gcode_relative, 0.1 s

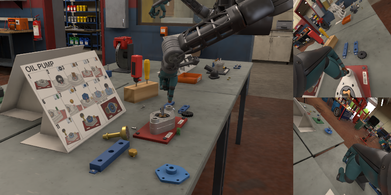R 441 -417 388, 1 0 -100, 100 2 1, 13, tips 17 27 107, 17 67 108, 6 43 74, -10 41 66. L 367 428 106, 1 0 -100, -17 99 0, 3, tips 15 -34 124, 16 -58 126, 6 -45 62, -10 -43 56. Base. Camera 397 1468 417, 6 -96 -29, -100 -6 1

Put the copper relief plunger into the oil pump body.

T2 G91 G1 X-0.2 Y0.3 Z-1.9 A0.0 B0.0 C0.0 S0.0
